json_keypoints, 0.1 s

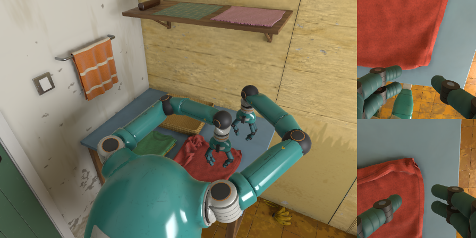R 565 -157 936, 0 1 -100, -3 -100 -1, 36, tips 0 -27 146, 12 26 147, -12 26 147. L 346 -120 928, 0 0 -100, 9 -100 0, 36, tips 0 27 146, 12 -26 147, -12 -26 147. Base. Camera -355 -358 1718, 68 42 -60, 50 -87 -4
{"right": {"points": [564.6, -157.2, 1055.9, 565.6, -128.5, 936.0, 564.1, -184.6, 935.7], "thumb": [0.0, -27.0, 145.7], "index": [11.5, 26.4, 146.7], "middle": [-11.5, 26.2, 146.8]}, "left": {"points": [346.0, -120.1, 1047.7, 348.5, -147.7, 927.6, 343.6, -91.9, 927.8], "thumb": [0.0, 27.0, 145.8], "index": [11.5, -26.0, 146.7], "middle": [-11.5, -26.3, 146.8]}, "base": [0.0, 0.0, 0.000]}

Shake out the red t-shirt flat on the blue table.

{"right": {"points": [565.4, -157.1, 1054.9, 566.6, -128.3, 935.1, 565.0, -184.5, 934.7], "thumb": [0.0, -26.6, 145.7], "index": [11.5, 26.2, 146.6], "middle": [-11.5, 26.3, 146.7]}, "left": {"points": [346.0, -120.1, 1046.7, 348.5, -147.7, 926.7, 343.6, -92.1, 926.8], "thumb": [0.0, 26.7, 145.7], "index": [11.5, -25.3, 146.6], "middle": [-11.5, -26.5, 146.8]}}
